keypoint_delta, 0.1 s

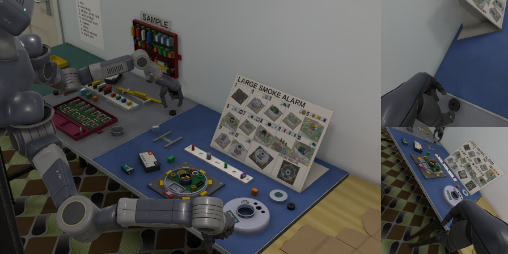R 48 957 953, 0 100 0, 27 0 96, 7, tips 15 31 125, 16 62 125, 6 44 74, -10 40 66, -21 39 60. L -82 1025 1821, 2 100 0, -99 2 -10, 24, tips 15 -19 124, 15 -73 126, 7 -43 75, -10 -40 66, -22 -39 59. Base. Camera 1070, 0 53 85, 100 1 0

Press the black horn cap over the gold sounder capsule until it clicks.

R500500500501500505499500496t500501500i500500500m500500500r500500500l500500500 L500500500496500499505500500t500500500i500500500m500500500r500500500l500500500 B500500500
